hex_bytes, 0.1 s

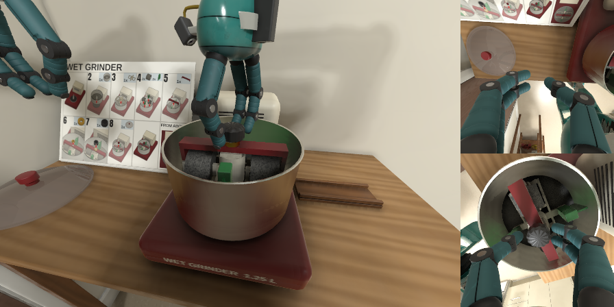R 2 88 209, 0 100 0, 52 0 85, 46, tips 0 -32 145, 12 31 146, -12 31 147. L -257 32 230, 0 100 1, 99 0 -17, 22, tips 0 20 146, 12 -19 147, -12 -19 146. Base. Head -2 32. Camera 275, 0 53 85, 100 0 0

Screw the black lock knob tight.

8008008008057FB57AA38800800800800800800800800800800800800800800800D3E800800800800800800800800800800800800800800
